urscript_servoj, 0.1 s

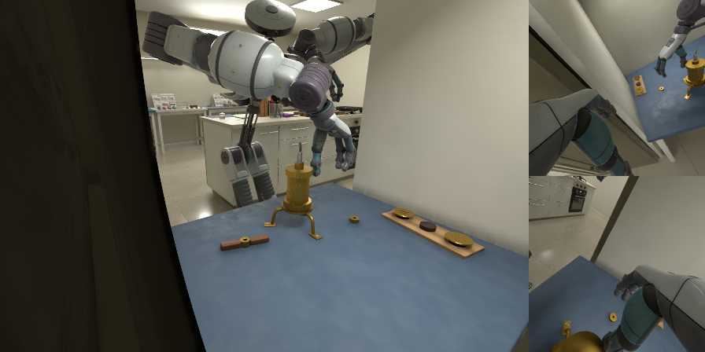R joints -49 116 53 92 135 -54 -69, 681 -372 179, 0 0 -100, 24 97 0, 80, tips 22 8 153, 34 109 155, 9 108 154. L joints 140 28 -94 144 81 -90 116, 416 -26 360, 0 0 -100, -100 0 0, 119, tips 21 13 152, 30 -130 154, 6 -130 154. Torso joints 509. Base. Camera 1041 -1027 398, -65 68 -33, 72 69 1
servoj([-0.8609, 2.0209, 0.9305, 1.6136, 2.3616, -0.9474, -1.2082]) # right
rq_move(83) # right
set_thumb([0.022, 0.008, 0.153]) # right
set_index([0.034, 0.109, 0.155]) # right
set_middle([0.009, 0.108, 0.154]) # right
servoj([2.4430, 0.4965, -1.6428, 2.5101, 1.4189, -1.5749, 2.0173]) # left
rq_move(0) # left
set_thumb([0.021, 0.013, 0.152]) # left
set_index([0.030, -0.130, 0.154]) # left
set_middle([0.006, -0.130, 0.154]) # left
set_torso([0.509])
set_base([0.000, 0.000, 0.0000])

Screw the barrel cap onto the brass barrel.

servoj([-0.8733, 1.9954, 0.9435, 1.5467, 2.3877, -1.0365, -1.3255]) # right
rq_move(82) # right
set_thumb([0.022, 0.008, 0.154]) # right
servoj([2.4438, 0.4951, -1.6411, 2.5115, 1.4209, -1.5752, 2.0201]) # left
set_base([0.000, 0.000, -0.0005])
